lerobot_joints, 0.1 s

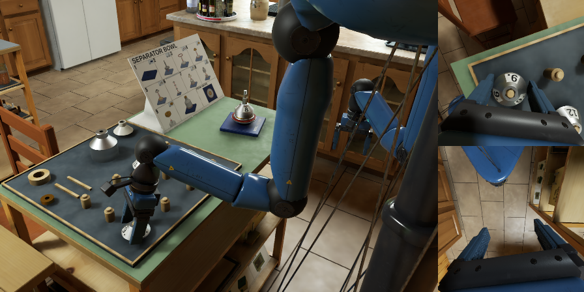R joints 17 -9 115 0 -107 31, 360 -302 879, -2 1 -100, 75 66 -1, 94. L joints 51 -7 117 -11 -96 -145, 270 521 912, 0 31 -95, 100 -1 0, 71. Torso joints 750. Base. Camera -429 647 1579, 75 -40 -53, -45 -89 2
{"right_j1.pos": 17.2, "right_j2.pos": -8.6, "right_j3.pos": 114.7, "right_j4.pos": 0.1, "right_j5.pos": -107.3, "right_j6.pos": 31.3, "right_grip.pos": 100, "left_j1.pos": 51.5, "left_j2.pos": -6.9, "left_j3.pos": 117.3, "left_j4.pos": -10.9, "left_j5.pos": -96.0, "left_j6.pos": -144.5, "left_grip.pos": 75, "t1.pos": 749.7, "forward.pos": 0.0, "left.pos": 0.0, "turn_left.pos": 0.0}

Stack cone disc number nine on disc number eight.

{"right_j1.pos": 17.2, "right_j2.pos": -8.6, "right_j3.pos": 114.7, "right_j4.pos": 0.1, "right_j5.pos": -107.3, "right_j6.pos": 31.3, "right_grip.pos": 100, "left_j1.pos": 51.4, "left_j2.pos": -6.5, "left_j3.pos": 118.7, "left_j4.pos": -11.0, "left_j5.pos": -97.8, "left_j6.pos": -144.9, "left_grip.pos": 65, "t1.pos": 749.7, "forward.pos": 0.0, "left.pos": -0.1, "turn_left.pos": 0.0}
